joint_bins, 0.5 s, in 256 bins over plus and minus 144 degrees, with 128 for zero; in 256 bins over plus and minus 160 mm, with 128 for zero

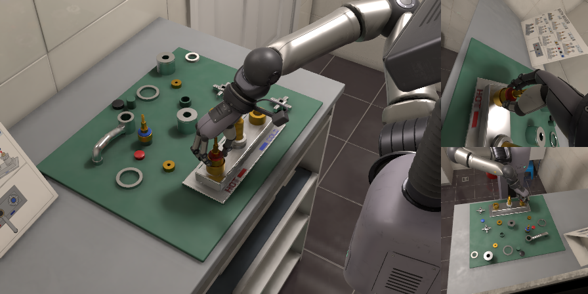R joints 147 66 43 130 -78 -46 13, 413 -112 78, -1 0 -100, 72 70 -1, 23, tips 11 21 104, 21 56 105, 5 57 105, -9 36 47. Torso joints 612. Camera 148 544 815, 26 -66 -71, -93 -37 1

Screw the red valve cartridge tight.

127 110 133 131 117 106 195 25 129 129 128 128 128 128 128 128 128 128 128 128 127
